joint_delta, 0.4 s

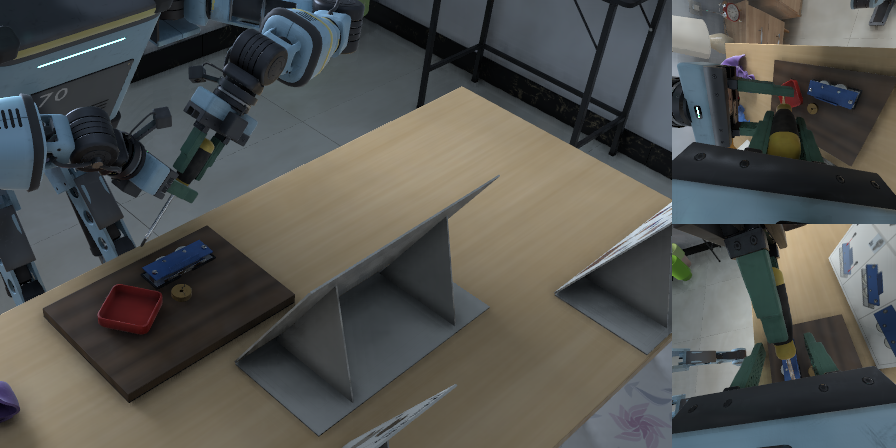R joints 137 41 -105 115 120 -40 -29, 458 -21 985, 0 70 -72, 100 0 1, 55. L joints 117 36 -75 112 -76 62 -112, 460 4 1009, 0 -67 -74, 10 73 -67, 29. Torso joints 370. Base. Camera 1439 -730 1895, -52 58 -63, 70 71 8

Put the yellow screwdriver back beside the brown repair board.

R500499500500499501502460 L500500500500500500500471 B500500500
